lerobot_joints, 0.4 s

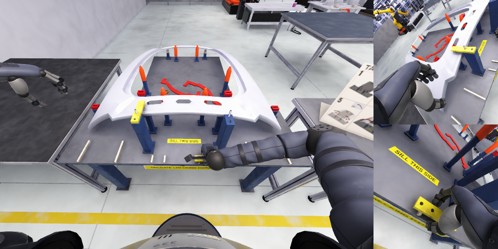R joints 68 32 -115 111 17 -71 107, 449 -93 29, -1 0 -100, 100 -1 -1, 46, tips 15 16 125, 23 77 125, 6 77 126, -10 40 66, -21 39 59. L joints 31 71 4 98 94 -89 -21, 480 440 402, 7 -5 -100, -82 57 -8, 52, tips 15 -13 124, 21 -80 126, 4 -81 125, -12 -81 122, -27 -83 109. Torso joints 701. Base. Head 0 50. Camera 127 0 688, 64 0 -77, 0 -100 0
{"right_j1.pos": 68.1, "right_j2.pos": 31.9, "right_j3.pos": -115.3, "right_j4.pos": 111.3, "right_j5.pos": 17.3, "right_j6.pos": -71.4, "right_j7.pos": 107.0, "right_grip.pos": 48, "right_thumb_x.pos": 15.3, "right_thumb_y.pos": 16.1, "right_thumb_z.pos": 124.6, "right_index_x.pos": 23.4, "right_index_y.pos": 76.8, "right_index_z.pos": 125.3, "right_middle_x.pos": 6.2, "right_middle_y.pos": 77.1, "right_middle_z.pos": 125.8, "right_ring_x.pos": -9.8, "right_ring_y.pos": 39.9, "right_ring_z.pos": 65.8, "right_little_x.pos": -21.1, "right_little_y.pos": 39.3, "right_little_z.pos": 59.2, "left_j1.pos": 31.2, "left_j2.pos": 71.5, "left_j3.pos": 4.1, "left_j4.pos": 98.4, "left_j5.pos": 93.9, "left_j6.pos": -88.8, "left_j7.pos": -20.9, "left_grip.pos": 55, "left_thumb_x.pos": 14.9, "left_thumb_y.pos": -13.1, "left_thumb_z.pos": 124.5, "left_index_x.pos": 21.1, "left_index_y.pos": -80.3, "left_index_z.pos": 125.5, "left_middle_x.pos": 4.1, "left_middle_y.pos": -80.8, "left_middle_z.pos": 125.2, "left_ring_x.pos": -12.4, "left_ring_y.pos": -81.2, "left_ring_z.pos": 121.9, "left_little_x.pos": -27.4, "left_little_y.pos": -82.9, "left_little_z.pos": 109.0, "t1.pos": 700.8, "forward.pos": 0.0, "left.pos": 0.0, "turn_left.pos": 0.0, "pan.pos": 0.1, "tilt.pos": 50.1}

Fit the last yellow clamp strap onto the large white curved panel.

{"right_j1.pos": 68.1, "right_j2.pos": 31.9, "right_j3.pos": -115.3, "right_j4.pos": 111.3, "right_j5.pos": 17.3, "right_j6.pos": -71.4, "right_j7.pos": 107.0, "right_grip.pos": 33, "right_thumb_x.pos": 15.4, "right_thumb_y.pos": 22.8, "right_thumb_z.pos": 124.7, "right_index_x.pos": 23.4, "right_index_y.pos": 69.1, "right_index_z.pos": 125.3, "right_middle_x.pos": 6.2, "right_middle_y.pos": 67.9, "right_middle_z.pos": 125.8, "right_ring_x.pos": -9.9, "right_ring_y.pos": 39.9, "right_ring_z.pos": 65.7, "right_little_x.pos": -21.5, "right_little_y.pos": 39.2, "right_little_z.pos": 58.6, "left_j1.pos": 31.2, "left_j2.pos": 71.5, "left_j3.pos": 4.1, "left_j4.pos": 98.4, "left_j5.pos": 93.9, "left_j6.pos": -88.8, "left_j7.pos": -20.9, "left_grip.pos": 54, "left_thumb_x.pos": 15.2, "left_thumb_y.pos": -13.7, "left_thumb_z.pos": 124.2, "left_index_x.pos": 21.1, "left_index_y.pos": -79.9, "left_index_z.pos": 125.5, "left_middle_x.pos": 4.1, "left_middle_y.pos": -80.7, "left_middle_z.pos": 125.2, "left_ring_x.pos": -12.4, "left_ring_y.pos": -81.7, "left_ring_z.pos": 121.9, "left_little_x.pos": -27.5, "left_little_y.pos": -82.9, "left_little_z.pos": 109.0, "t1.pos": 700.8, "forward.pos": -0.1, "left.pos": 0.0, "turn_left.pos": 0.0, "pan.pos": 0.1, "tilt.pos": 50.1}
